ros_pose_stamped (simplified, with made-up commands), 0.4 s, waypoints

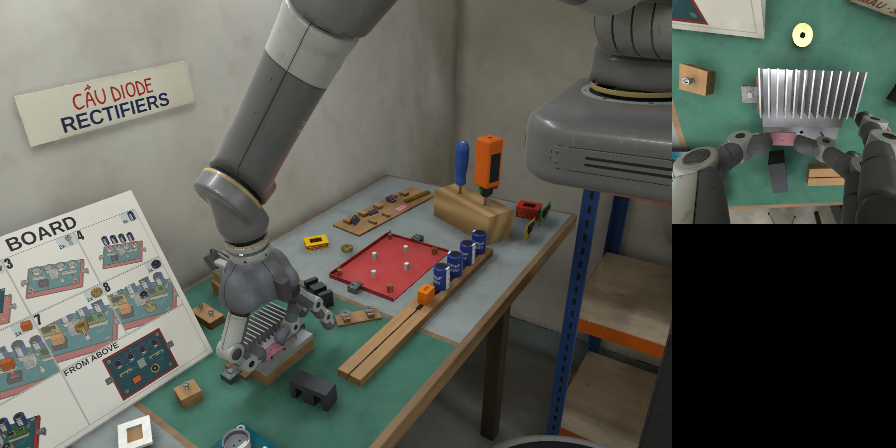R 446 373 48, -1 -6 -100, -5 -100 6, 24, tips 0 -26 158, 30 100 174, 0 22 160, -30 100 174. Base. Camera -41 796 570, 56 -70 -44, -80 -60 -7
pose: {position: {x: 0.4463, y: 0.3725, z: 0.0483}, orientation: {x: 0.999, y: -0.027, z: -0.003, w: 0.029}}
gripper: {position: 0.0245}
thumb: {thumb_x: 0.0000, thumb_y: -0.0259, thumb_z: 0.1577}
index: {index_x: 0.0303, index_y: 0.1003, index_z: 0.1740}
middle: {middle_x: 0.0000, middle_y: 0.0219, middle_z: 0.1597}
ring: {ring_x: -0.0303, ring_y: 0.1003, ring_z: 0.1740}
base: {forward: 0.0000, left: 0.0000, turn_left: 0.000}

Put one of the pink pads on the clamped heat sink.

pose: {position: {x: 0.4462, y: 0.3720, z: 0.0432}, orientation: {x: 0.999, y: -0.027, z: -0.002, w: 0.028}}
gripper: {position: 0.0092}
thumb: {thumb_x: 0.0000, thumb_y: -0.0229, thumb_z: 0.1557}
index: {index_x: 0.0303, index_y: 0.1005, index_z: 0.1734}
middle: {middle_x: 0.0000, middle_y: 0.0189, middle_z: 0.1587}
ring: {ring_x: -0.0303, ring_y: 0.1005, ring_z: 0.1734}
